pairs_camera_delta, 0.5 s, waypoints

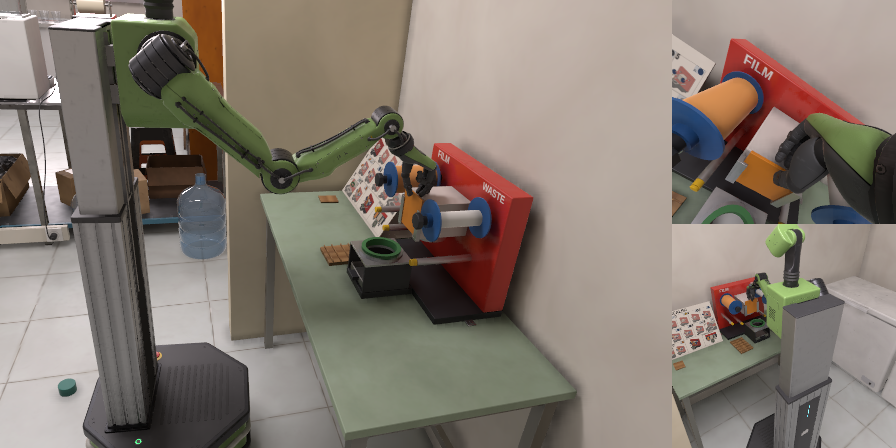R 212 -89 1317, -4 88 47, 97 -8 23, 13, tips 14 33 124, 23 60 125, 6 60 125, -10 42 57. Base. Camera 775, 8 -89 -44

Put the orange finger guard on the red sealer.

position x=+0 y=-8 z=-5 grip=+4 thumb thumb_x=+0 thumb_y=-2 thumb_z=+0 index index_x=+0 index_y=+2 index_z=+0 middle middle_x=+1 middle_y=+2 middle_z=+0 ring ring_x=+0 ring_y=-2 ring_z=+8 | base forward=+0 left=+0 turn_left=+0.0
